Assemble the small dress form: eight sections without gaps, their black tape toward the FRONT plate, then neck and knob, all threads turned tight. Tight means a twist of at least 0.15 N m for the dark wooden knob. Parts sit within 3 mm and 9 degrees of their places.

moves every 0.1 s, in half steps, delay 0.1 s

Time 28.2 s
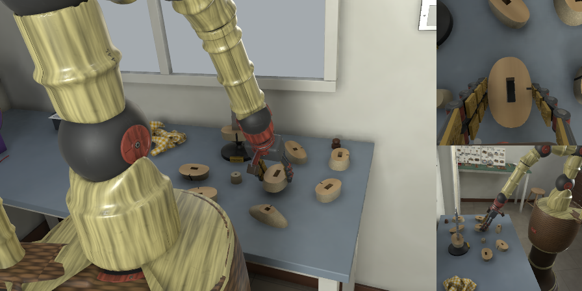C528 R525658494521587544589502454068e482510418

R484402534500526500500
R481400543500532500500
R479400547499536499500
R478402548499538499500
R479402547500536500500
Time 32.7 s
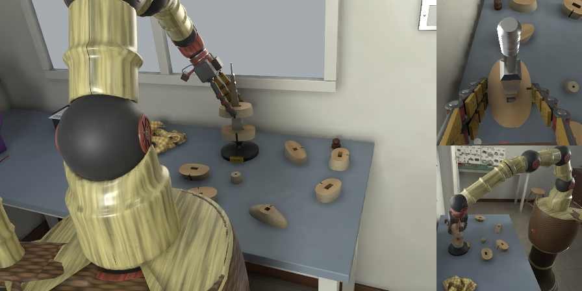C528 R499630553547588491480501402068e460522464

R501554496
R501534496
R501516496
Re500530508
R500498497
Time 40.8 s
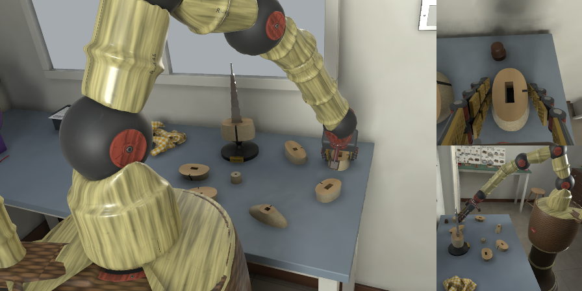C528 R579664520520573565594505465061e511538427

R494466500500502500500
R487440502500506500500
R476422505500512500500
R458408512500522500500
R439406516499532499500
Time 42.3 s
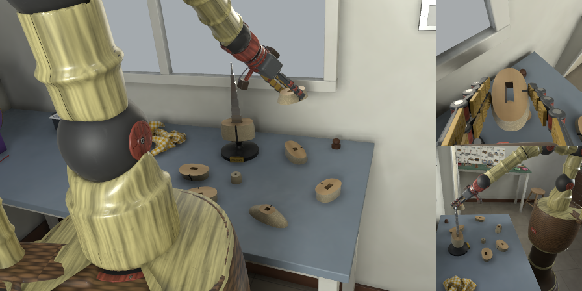C528 R542609534558573537549505413060e472503425

R428410528500540500500e468492544
R428410528500540500500e468496550
R428412531500540500500e471502561
R424424532499540501500e474516570
R420444536499538499500
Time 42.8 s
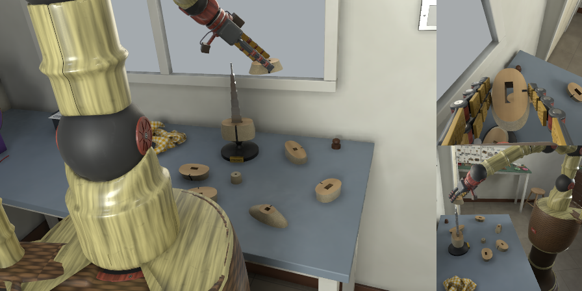C528 R524588541566573515516505401060e463500434

R416462541499536499500
R423484536499532499500
R435498532500526500500
R455508520501518499500
R473508510501510499500
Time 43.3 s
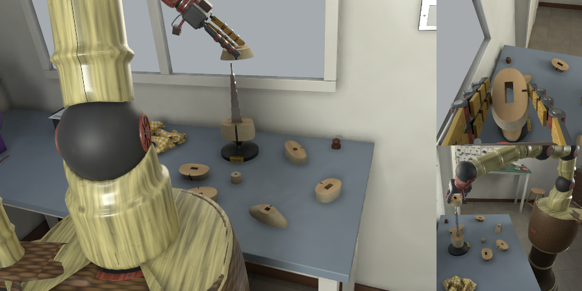C528 R503580551568573493486504401060e455507452

R489504500500504500500
R497498497501502501500
hold
hold
hold
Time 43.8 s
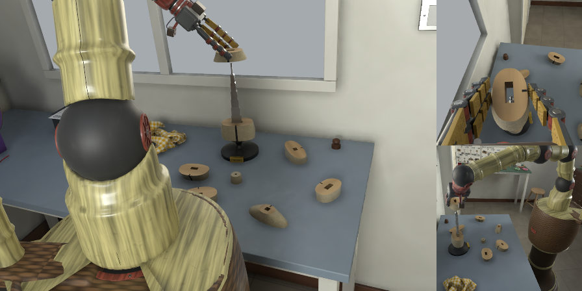C528 R499581552567573490480505402060e453510456

hold
R506498497
R507498496
hold
hold
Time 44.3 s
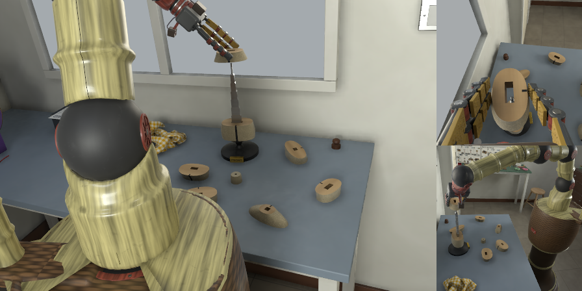C528 R500582552567573490480505402060e454510456

hold
R501510496
R501526496503502500500
R503542494
R501548496
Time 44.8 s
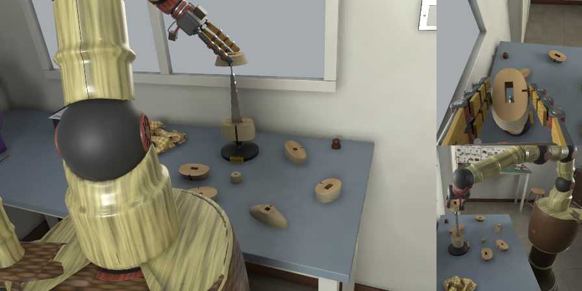C528 R500586552567573490479506402060e454511456

R501556496
R501562496
R501568496
R501574496
R503582497
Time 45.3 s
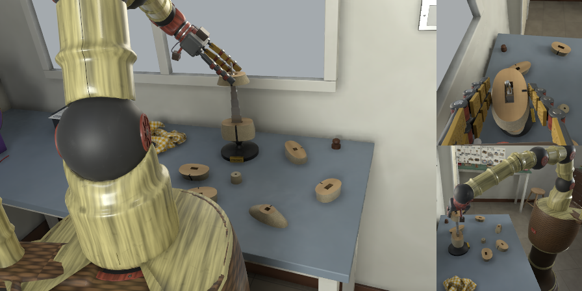C528 R500602552567573490479506402060e454517459

R503586497
R503586497
R500584497503498500500
R500576497
R501564496
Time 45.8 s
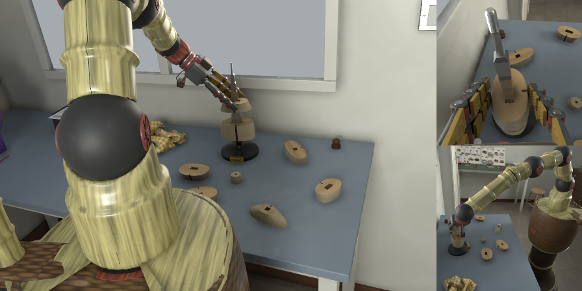C528 R500625552568573491480506402060e454528463

R501544496
R501526496
R501510496
Re500540500
Re500536500
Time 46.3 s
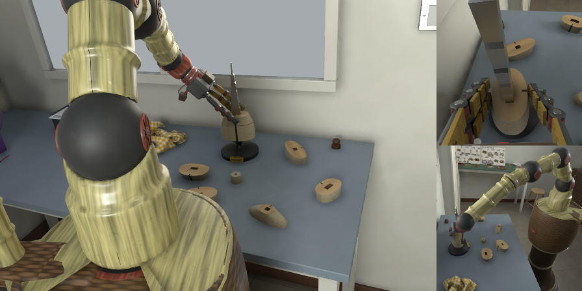C528 R500635552568573491480507402060e454534465

Re499534501
Re501530504
Re500528506
Re500526506
R501496496500500500526
R501498496
hold
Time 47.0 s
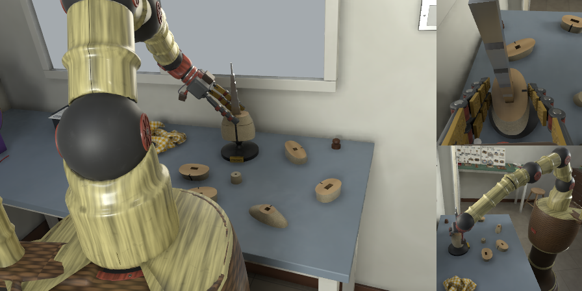C528 R500635552567573491480506402060e454535465

R503500497
R501498499
hold
hold
hold
